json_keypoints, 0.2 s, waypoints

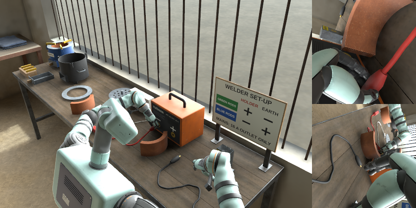R 444 -229 202, 42 0 -91, 0 100 0, 81, tips 13 -10 103, 18 89 104, 3 90 105. L 635 300 64, 30 -1 -95, 2 100 0, 15, tips 13 -24 104, 17 -52 105, 4 -51 105. Base. Camera -211 -712 1010, 56 65 -52, 75 -67 -3
{"right": {"points": [394.1, -228.5, 310.8, 444.7, -278.9, 202.1, 444.3, -178.3, 201.8], "thumb": [12.6, -10.4, 103.3], "index": [17.8, 89.0, 104.3], "middle": [3.4, 89.6, 105.3]}, "left": {"points": [599.2, 300.8, 178.6, 635.2, 317.8, 64.1, 634.5, 282.4, 64.1], "thumb": [13.1, -23.7, 104.0], "index": [17.1, -51.8, 105.5], "middle": [4.0, -51.5, 104.7]}, "base": [0.0, 0.0, 0.000]}

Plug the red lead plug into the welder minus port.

{"right": {"points": [394.2, -228.6, 310.8, 444.8, -278.8, 201.9, 444.4, -178.2, 201.8]}, "left": {"points": [600.5, 300.8, 181.0, 636.3, 310.3, 66.5, 635.8, 290.0, 66.4], "thumb": [17.0, -56.1, 89.2], "index": [16.4, -27.8, 94.5], "middle": [4.3, -41.0, 99.5]}, "base": [0.1, 0.0, 0.000]}
